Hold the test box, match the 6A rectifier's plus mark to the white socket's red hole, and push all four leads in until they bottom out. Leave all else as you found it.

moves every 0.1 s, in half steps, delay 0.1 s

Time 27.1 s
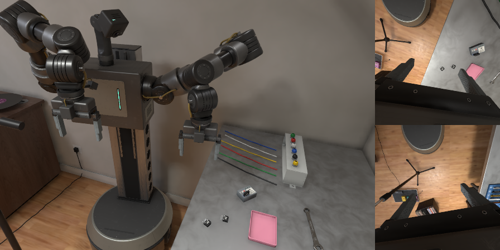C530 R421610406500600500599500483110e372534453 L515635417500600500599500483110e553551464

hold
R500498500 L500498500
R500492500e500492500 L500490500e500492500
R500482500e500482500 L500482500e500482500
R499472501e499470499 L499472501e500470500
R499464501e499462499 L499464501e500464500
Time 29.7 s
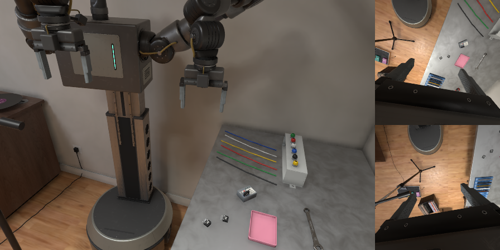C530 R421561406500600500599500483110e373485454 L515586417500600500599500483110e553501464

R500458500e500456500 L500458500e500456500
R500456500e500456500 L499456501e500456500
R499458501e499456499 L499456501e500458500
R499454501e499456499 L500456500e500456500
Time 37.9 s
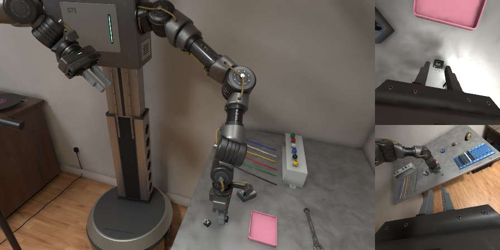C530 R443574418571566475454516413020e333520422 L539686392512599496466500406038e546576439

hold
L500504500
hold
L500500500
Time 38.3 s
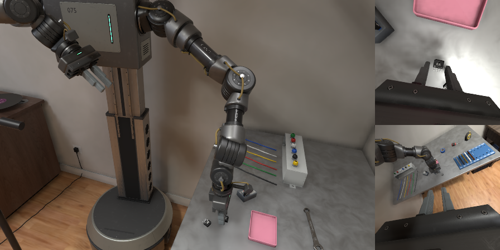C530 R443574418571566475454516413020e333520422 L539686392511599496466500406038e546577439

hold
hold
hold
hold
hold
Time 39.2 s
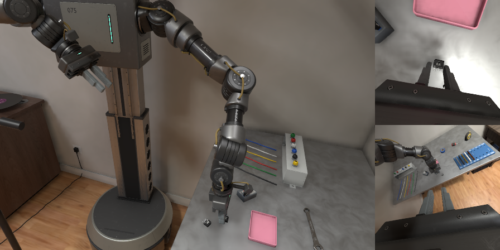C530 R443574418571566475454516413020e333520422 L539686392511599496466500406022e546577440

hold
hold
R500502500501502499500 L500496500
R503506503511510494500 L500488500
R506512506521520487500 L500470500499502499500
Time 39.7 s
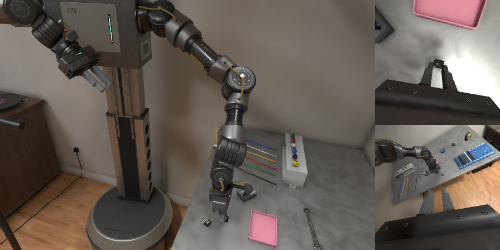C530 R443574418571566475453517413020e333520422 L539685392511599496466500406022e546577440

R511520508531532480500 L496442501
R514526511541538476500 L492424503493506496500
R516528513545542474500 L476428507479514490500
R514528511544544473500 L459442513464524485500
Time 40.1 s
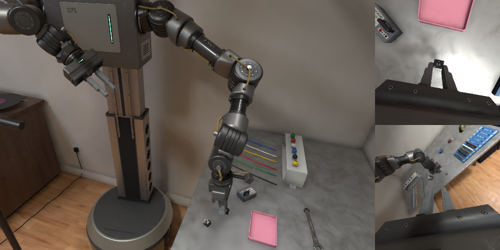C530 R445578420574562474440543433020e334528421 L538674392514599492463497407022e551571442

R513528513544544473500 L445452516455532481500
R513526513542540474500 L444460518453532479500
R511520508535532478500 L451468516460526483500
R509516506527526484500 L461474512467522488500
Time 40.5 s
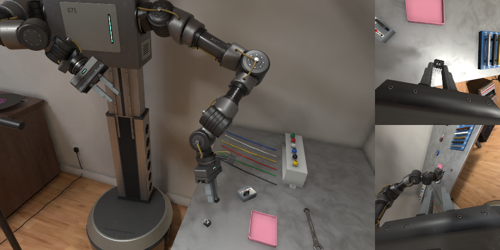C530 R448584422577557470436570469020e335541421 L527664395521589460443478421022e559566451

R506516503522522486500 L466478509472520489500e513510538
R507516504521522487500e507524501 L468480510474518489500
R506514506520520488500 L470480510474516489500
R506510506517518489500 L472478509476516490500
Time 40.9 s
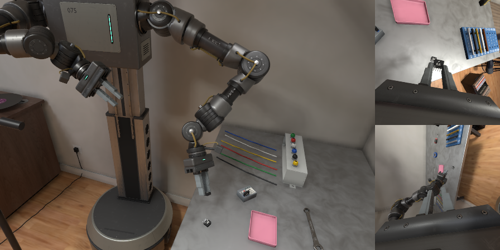C530 R450587423577554466440579491020e336548422 L520660397521578441431469434022e562567458

R504512504517518489500 L475480509477514489500e483552520
R503512503520518488500 L476480507477514489500e476566524
R506514506522522486500 L468478510473518488500e466584534
R509518506528528483500 L459470513463524483500e458596548
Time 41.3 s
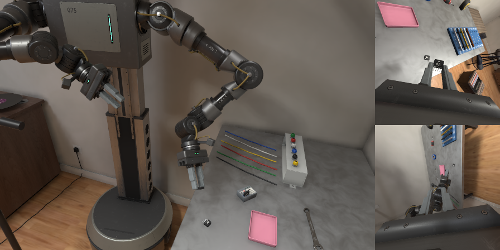C530 R451589423577553464447584510020e337552422 L515655399519567428423465447022e559575462

R511524508535534478500 L451464519456526479500e454598567
R511526508541538476500 L446456523450528476500e456586582
R510528510542542474500 L438452526446532475500e463570589
R510530510544544473500 L431450528443534475500e468556587
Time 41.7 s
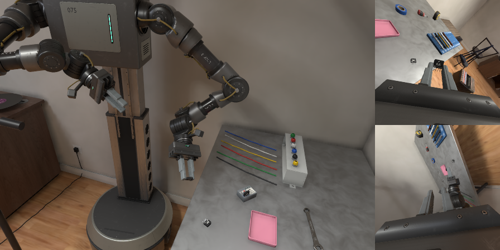C530 R453595425575551457470583547020e341564425 L503646403508537408409465478022e550595478

R513530510544544473500 L430450529445536476500e471542581
R511530508545544474500 L428450530446536475500e475532574
R511530508545542474500 L427452532446536475500e477524567
R513530510544542473500 L427452535446538478500e478520557
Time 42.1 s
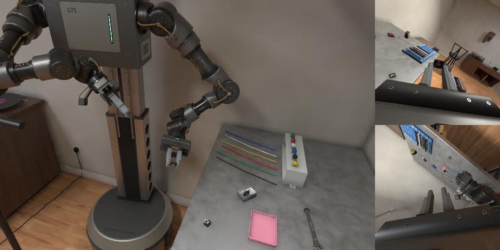C530 R456601427570552451503566575020e347576429 L489636409489502401403479511022e545602492

R510532510544544473500 L424452537446538478500e485514536
R510532510544544473500 L424452540446538475500
R513532510542540474500e529564545 L428456536449534478500
R517530500534532480500e521540529 L442464530457530481500
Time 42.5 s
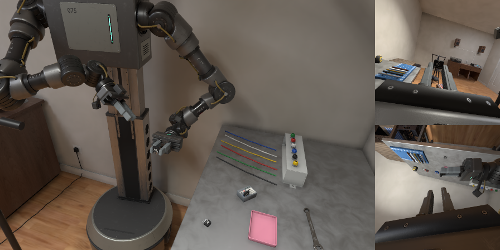C530 R458607429566554448534541585020e351587436 L476628415466474410406501535022e543604496

R520528491521522487500e513512510 L458476523469522486500
R525528483e508484489 L478488514
R525526480504504499500e508472480 L490496507494506497500
R521520481e510474482
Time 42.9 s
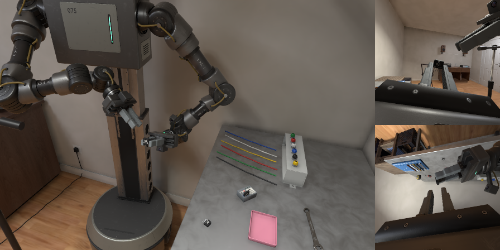C530 R462613427563556446548527584020e354591439 L469624419453462420412515545022e542605493

R515512487e507482487
R510506493e504492493
Re500498497 L499500499
hold
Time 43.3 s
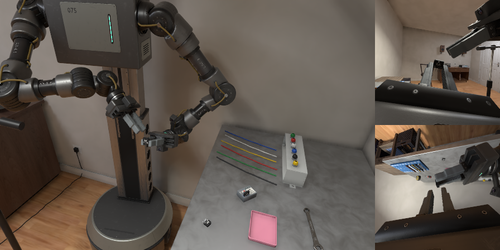C530 R465615424563557447548526584020e356587436 L469624419452462421412515546022e543604492

hold
R500502500
R504506496
R510512493
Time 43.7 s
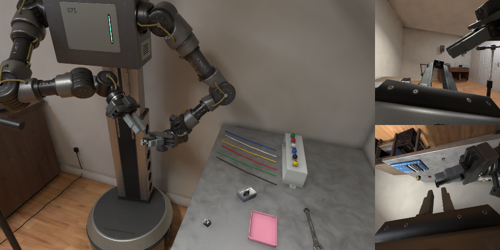C530 R465616424563557447548526584020e356587436 L469624419452462421412515546022e543605492

R514514489
R515518487
R515516487
R514514489499500499500
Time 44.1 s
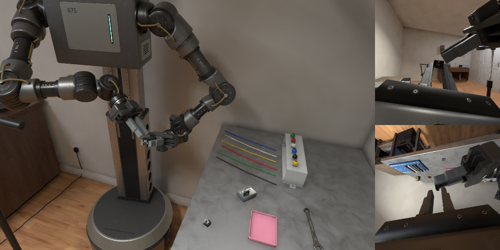C530 R468618422563557447548526584020e358586435 L469624419452462421412515546022e543605492

R510508490
R507506493
hold
hold
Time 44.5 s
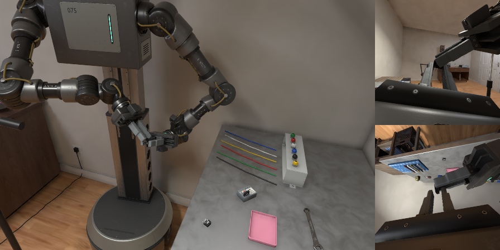C530 R470620420563556446548526584020e360585435 L469624419452462421412515546022e543605492

hold
R500500500500500500480
hold
hold
hold
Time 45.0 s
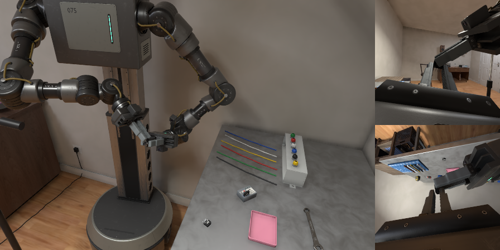C530 R470620420563556446548526584007e360584435 L469624419452462421412515546022e543605492

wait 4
L500500500500500500512
hold
hold
hold
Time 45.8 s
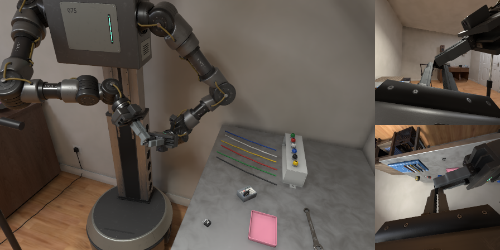C530 R470620420563556446548526584006e360585435 L469624419452463421413515546032e543604492

L503502508
L510508521
L527518532501496501508
L548530539507492501500
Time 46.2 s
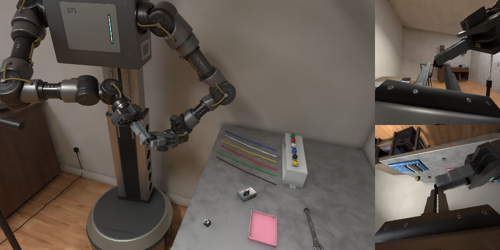C530 R470620420563556446548526584006e360585435 L470624421452462421413515546034e543604493

R500500503501500501500 L571540533514484503506e502492561
R499502504503498500500 L594548519521474504500e499490578
R496506504506498500500 L606552506528464505507e496488575
R493510504508500500500 L613554502531462505500e498484571
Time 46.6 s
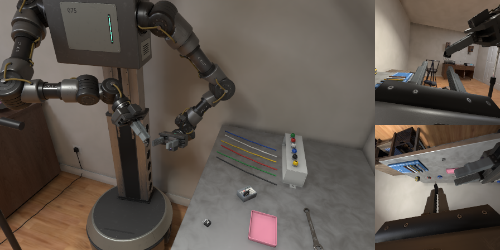C530 R470620420563557447548526584006e360585435 L483632427461469413408510538048e543603505

R493512504510500501500 L612554500533462507506e501484557
R494514506511500500500 L615556500533462507500
R494512506511498500500 L613556502533462507506
R493512507513498501500 L616556505534460505500
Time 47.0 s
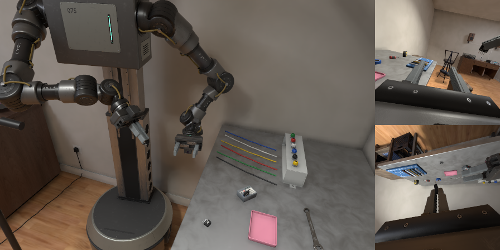C530 R469623421563560451547520586006e359588437 L505643427485488402401500515061e544600516

R493512507511500503500 L613556505534460505506
R493512507510500501500 L612556506534462505500
R494512509510498501500 L612556506533462507507
R494512506511498500500 L615556509533462507500
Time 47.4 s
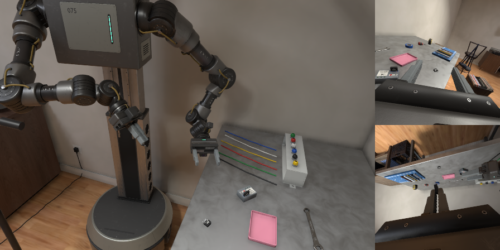C530 R468625423563564456547514587006e358591439 L528654428511511401401496488073e546596519

R494512506511500500500 L612556509534462505506
R492512506511500500500 L610556510533462504500
R493512507511498503500 L595554501527468504500
R493512507513498501500 L569554487517480503500
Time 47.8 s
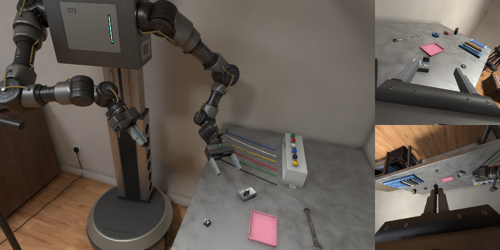C530 R467628424563568462546507589006e357593440 L551666430535533412407498463086e549593518

R494510506510500501500 L542548477510490501500
R494508503507500501500 L521538476
R497504503 L510524482
R499502501503500500500
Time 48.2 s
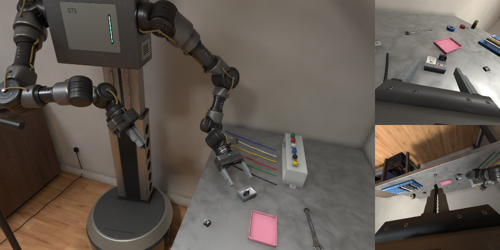C530 R465630425563571467545501589006e358593441 L562675427542540419411500454086e548596513

R499500501501500499500
hold
hold
L503506494
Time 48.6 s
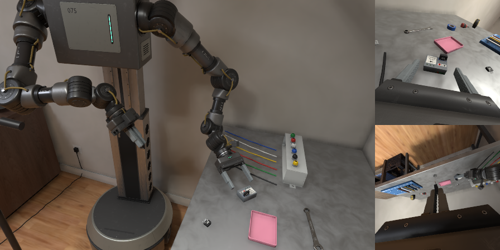C530 R465630425563571468545500589006e357594441 L562677426542540419411500454086e547597512

R500500500 L507512487501500501494
L513520479
L517524474500500500491
L514522477
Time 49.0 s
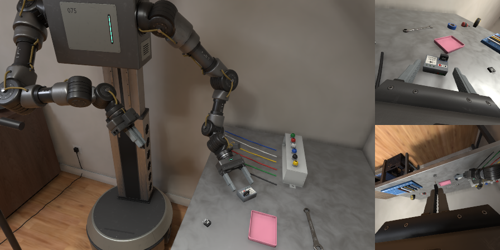C530 R465630425563571468545500589006e357594441 L563679423542541419411500454080e547598510

L508516483
L504508490
hold
hold
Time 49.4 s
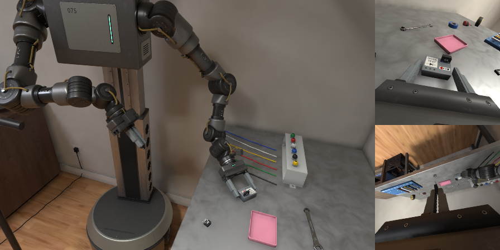C530 R465630425563571468545500589006e357594441 L566682419542541419411500454077e544601507

L500498500500500500478
hold
hold
L499500501
hold
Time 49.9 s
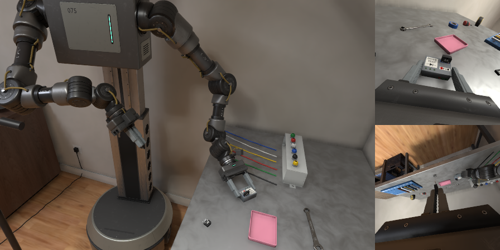C530 R465630425563571468545500589006e357594441 L566682419542541419411500454065e545601507

hold
hold
hold
L500488500
L497474500
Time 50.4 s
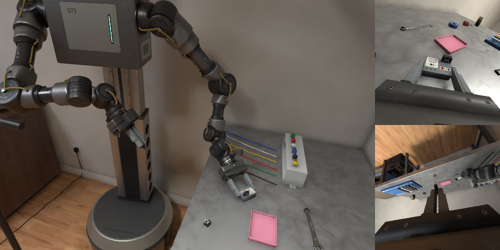C530 R465630425563571468545500589006e357594441 L566682420542541419411500454065e545601507

L484460499501504499500
L462458499501512499500
L432464498500520500500
L409472498499526501500
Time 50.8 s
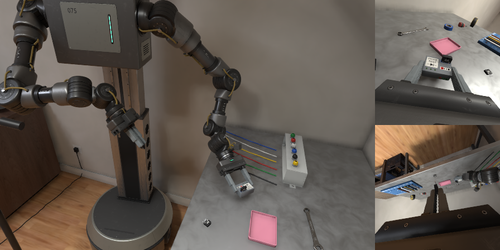C530 R465630425563571468545500589006e357594441 L561675419538541417409501458065e549596508

L397478500500530500500
L392480498500532500500
L394480497499530501500
L395480498499530501500
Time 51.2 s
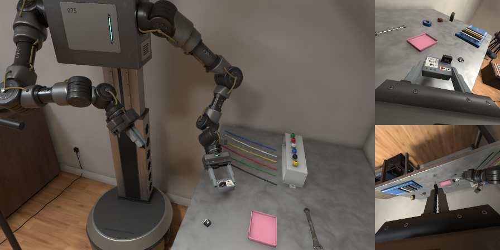C530 R465630425563571468545500589006e357594441 L537670419518542411402500480065e551594510

L394478500500532500500
L394478500500532500500
L394480500499530501500
L394480500499530501500e500504483
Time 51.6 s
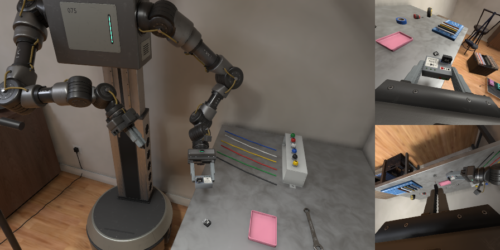C530 R465630425563571468545500589006e357594441 L519666419502542409400500498065e552593509

L394478500499532501500
L394480500500532500500
L394480502500532500500
R500502500 L394480502500530500500
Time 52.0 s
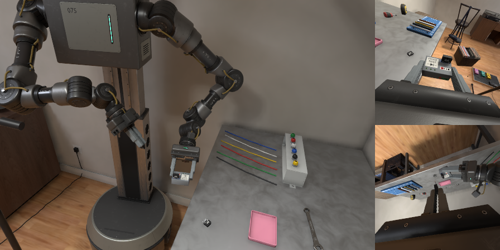C530 R465630425563571468545500589006e357593441 L495662419480541411402500522065e551595505

R504516499 L395480504500530500500
R510534496 L398480504499530501500
R516552496499500499500 L415484504500526503500
R517558494e503514514 L438488501501518501500
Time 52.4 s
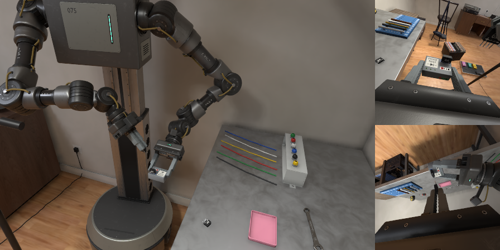C530 R467635425563571468545500589006e358595442 L476658420464541416408500539065e549597502

R514552494 L466492500500510500500
R508542494
R504532499
R503520500
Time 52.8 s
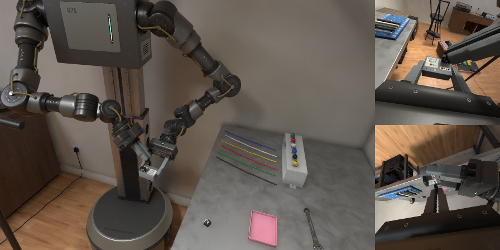C530 R469645423563571468545500589006e359597445 L470657420459541419411500545065e548599500

R501510499
hold
hold
hold
R499500501
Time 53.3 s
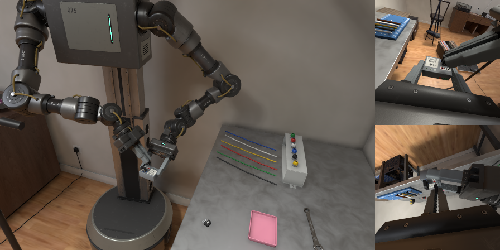C530 R470647423563570468545500589006e359598445 L470657420459541419411500545065e548598500

R497502500
R496504499499498499500
R497504497
R497504497
R497506500
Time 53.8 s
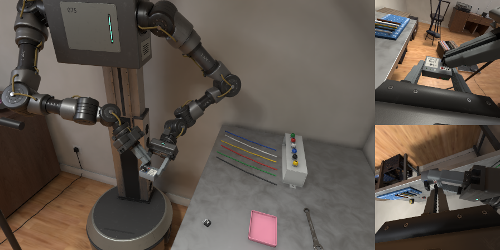C530 R469647423564570468544501590006e358598445 L471657420459541419411500545065e548598500

R497508500
R500508500
R500506500
R500508500
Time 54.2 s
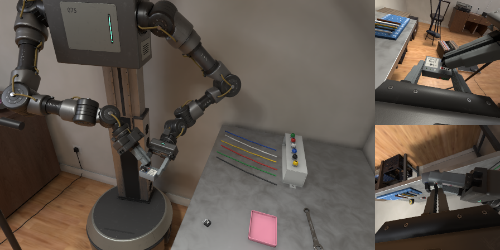C530 R469649423564570468544500590006e358599446 L471657420459541419411500545065e548598500

hold
R497508500
hold
hold
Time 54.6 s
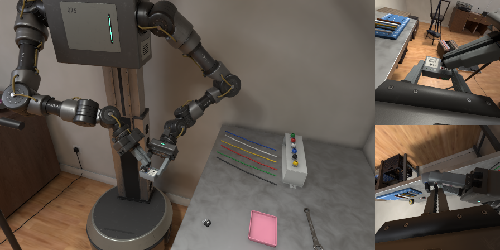C530 R469649423564569468544501590006e358599446 L471658420459542419411500545065e548599500

hold
hold
R500510500
R500514500
R499514501
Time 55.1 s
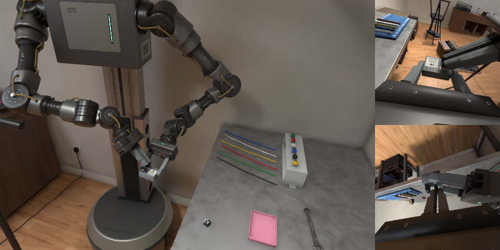C530 R469650423564569468544500590006e358599446 L471658420459541419411500545065e548599500

R499514501501500501500
R497514500
R497514500
R499514501
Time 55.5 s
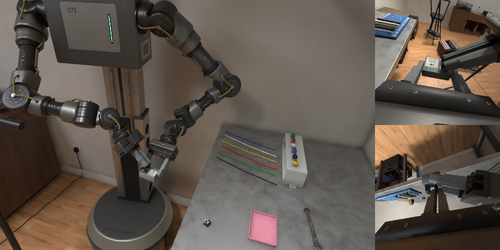C530 R469651423565569468544500590006e358599446 L471658420459542419411500545065e548599499

R499516501
R499516501
R499514501
R499514501
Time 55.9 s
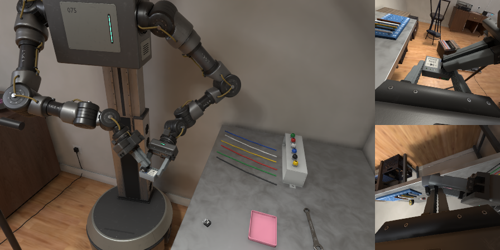C530 R469652423565569468544500590006e358600447 L471658420459542419411500545065e548599499

R499516501
R499516501
R499518501
hold
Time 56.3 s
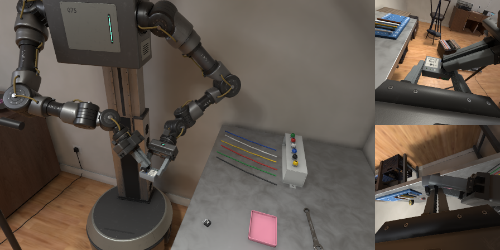C530 R469652423565569468544500590006e358600447 L471658420460542419411501545065e548599500

R497516500
hold
hold
R499502501
hold
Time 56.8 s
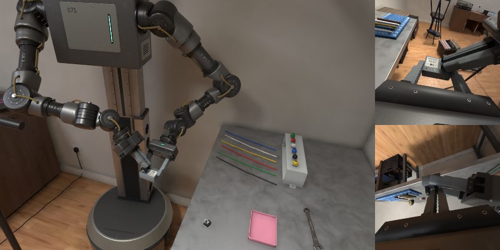C530 R469652423565569468544500590006e358600447 L471658420460542419411501545065e548599499

R500502500
R500504500501500501510
R499502501500500500507
hold
